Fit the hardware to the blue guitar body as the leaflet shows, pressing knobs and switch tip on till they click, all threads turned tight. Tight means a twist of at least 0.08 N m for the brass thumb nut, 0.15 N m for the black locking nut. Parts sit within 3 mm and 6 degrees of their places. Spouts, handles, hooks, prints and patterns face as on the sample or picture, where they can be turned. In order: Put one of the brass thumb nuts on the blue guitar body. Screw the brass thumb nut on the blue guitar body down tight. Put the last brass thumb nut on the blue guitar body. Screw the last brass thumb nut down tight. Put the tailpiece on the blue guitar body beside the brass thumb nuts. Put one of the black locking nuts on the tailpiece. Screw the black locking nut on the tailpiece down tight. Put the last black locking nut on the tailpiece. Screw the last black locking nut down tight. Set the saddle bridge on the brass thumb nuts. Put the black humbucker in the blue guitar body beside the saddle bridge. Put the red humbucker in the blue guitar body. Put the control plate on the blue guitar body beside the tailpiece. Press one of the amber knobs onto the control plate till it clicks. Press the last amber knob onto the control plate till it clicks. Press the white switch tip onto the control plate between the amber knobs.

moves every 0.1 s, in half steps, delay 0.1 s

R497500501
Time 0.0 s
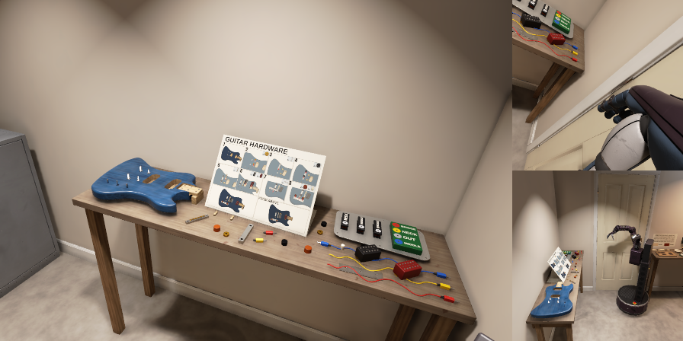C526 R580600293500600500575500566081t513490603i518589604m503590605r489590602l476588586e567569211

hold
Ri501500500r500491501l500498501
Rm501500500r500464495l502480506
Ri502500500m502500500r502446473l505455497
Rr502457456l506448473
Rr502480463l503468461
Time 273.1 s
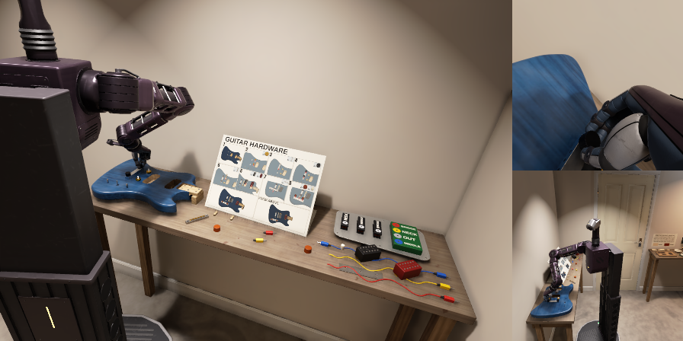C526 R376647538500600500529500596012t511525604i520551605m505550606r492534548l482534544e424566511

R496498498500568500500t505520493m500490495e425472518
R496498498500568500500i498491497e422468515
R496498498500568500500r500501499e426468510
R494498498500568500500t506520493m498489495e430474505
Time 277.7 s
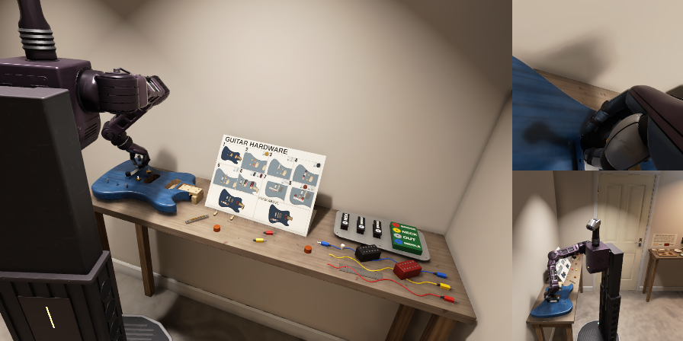C526 R376647538500600500587500549012t508526604i520551606m506551605r492534549l482533544e402558514

R496498498500518500500t500499500i501500499m500501500r501500501l500500501
R496498500500504500500t500497500i500502500m500504500
Rt501495500i500504500m500505500
Rt503492500i500509500m500508500r500500502l500500501
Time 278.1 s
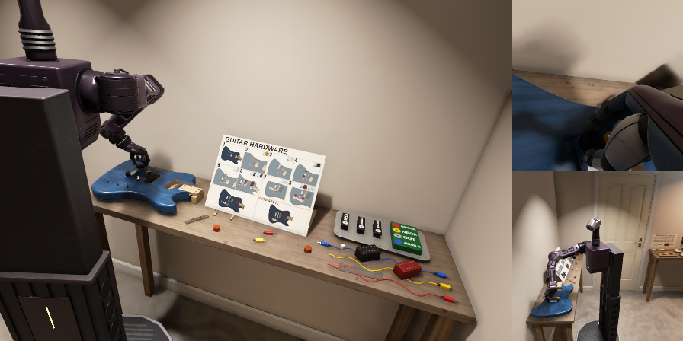C526 R376647538500600500593500537015t507525604i521552605m506553605r492534550l482533545e401558514

Rt504495501i499507500m500506500r499500503l500500501
Rm500503500r499500503l500501503
Rt503500500r499500503l500500503
Rr500500502
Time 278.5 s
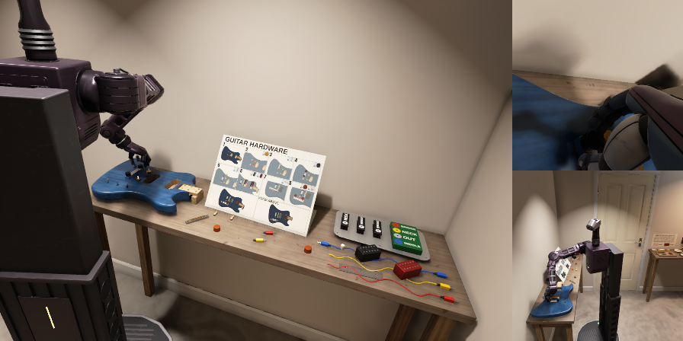C526 R375647538500600500593500537029t511518604i520559605m506560605r492534552l482533546e401558514

Rt501500500r500500502
Rl500500501
Rr500500501l500500501
hold
R499492497
R499476497l501500501e498476504
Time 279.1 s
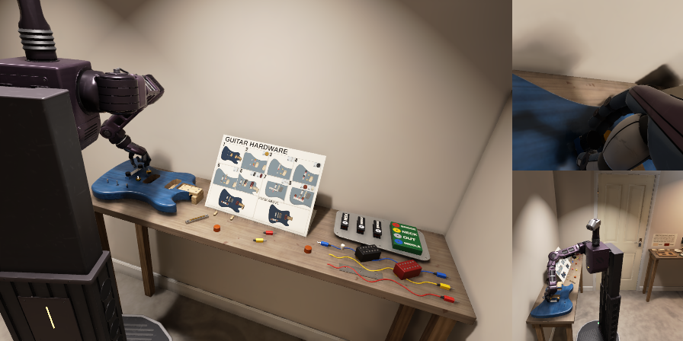C526 R375647538500600500593500537029t512518604i520560605m506560605r492534555l482533549e401558514

R504462495500496500500t500502500i500499500m500499500e508460506
R514454487500486500500t501508499i499496500m499496499r500500499l501500500e521448507
R530458476500474500500t500502500i500499500m500499500r500500501
R537474468500466500500t501509498i500496499m500495499r500500499l500500499
